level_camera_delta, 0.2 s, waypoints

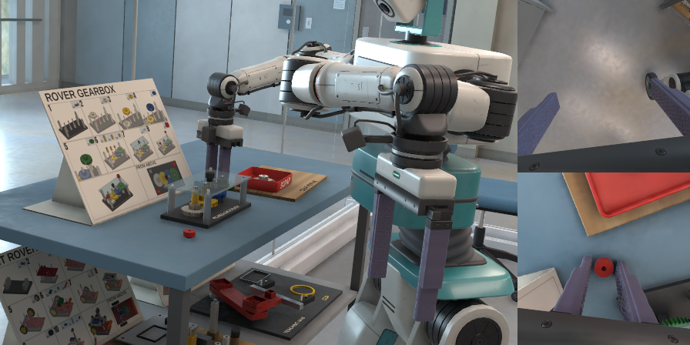R -70 487 1831, 0 100 0, 65 0 -76, 34. L 211 358 911, 0 100 0, -26 0 96, 128. Base. Camera 1351, 2 23 97, 100 -8 0

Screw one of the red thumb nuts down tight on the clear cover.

R500499500500500500466 B500500500
